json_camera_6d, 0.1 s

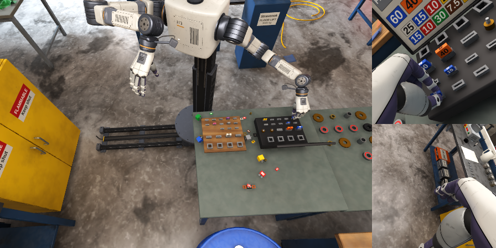R -152 -167 844, 4 50 86, -46 78 -43, 96, tips 15 -12 123, 21 106 124, 4 106 125, -13 107 122, -28 104 102. L 656 -45 1236, 4 59 81, -3 -81 59, 0, tips 14 -41 124, 16 -56 125, 6 -46 63, -10 -43 56, -22 -42 51. Base. Camera 2019, -4 -50 -86
{"right": {"position": [-0.152, -0.167, 0.844], "rotation": [0.886, 0.382, -0.263, -0.462, 0.775, -0.431], "gripper": 0.096, "thumb": [0.015, -0.012, 0.123], "index": [0.021, 0.106, 0.124], "middle": [0.004, 0.106, 0.125], "ring": [-0.013, 0.107, 0.122], "little": [-0.028, 0.104, 0.102]}, "left": {"position": [0.656, -0.045, 1.236], "rotation": [-0.998, 0.053, 0.015, -0.034, -0.805, 0.592], "gripper": 0.000, "thumb": [0.014, -0.041, 0.124], "index": [0.016, -0.056, 0.125], "middle": [0.006, -0.046, 0.063], "ring": [-0.010, -0.043, 0.056], "little": [-0.022, -0.042, 0.051]}, "base": [0.000, 0.000, 0.000]}

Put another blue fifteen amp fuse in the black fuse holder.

{"right": {"position": [-0.153, -0.166, 0.844], "rotation": [0.886, 0.382, -0.263, -0.462, 0.775, -0.430], "gripper": 0.096, "thumb": [0.015, -0.012, 0.123], "index": [0.021, 0.106, 0.124], "middle": [0.004, 0.106, 0.125], "ring": [-0.013, 0.107, 0.122], "little": [-0.028, 0.104, 0.102]}, "left": {"position": [0.654, -0.044, 1.238], "rotation": [-0.999, 0.047, 0.010, -0.032, -0.809, 0.587], "gripper": 0.000, "thumb": [0.018, -0.057, 0.118], "index": [0.019, -0.039, 0.118], "middle": [0.006, -0.045, 0.062], "ring": [-0.010, -0.044, 0.055], "little": [-0.021, -0.042, 0.051]}, "base": [0.000, 0.000, 0.000]}
